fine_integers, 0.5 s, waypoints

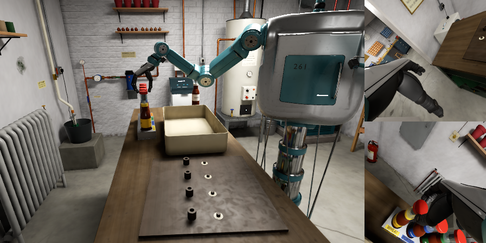R 186 -733 255, 4 3 -100, 51 -86 -1, 42, tips 15 18 124, 24 75 125, 7 74 125. L 436 129 260, 0 0 -100, -100 0 0, 96, tips 15 12 123, 21 -106 124, 4 -106 125. Base. Camera 1066 -166 453, -87 -35 -34, -37 93 -1
18578,-73286,25501,-30067,-8333,-698,4173,1451,1772,12415,2393,7519,12543,659,7371,12536,43630,12930,25995,-22218,22206,13,9600,1521,1198,12310,2118,-10567,12424,410,-10621,12529,0,0,0

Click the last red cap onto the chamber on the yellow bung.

18684,-73149,27023,-30275,-8410,-18,4626,1530,1716,12414,2392,7609,12542,658,7623,12529,43637,12926,26000,-22219,22208,8,9600,1521,1198,12310,2118,-10567,12424,410,-10621,12529,2,6,1
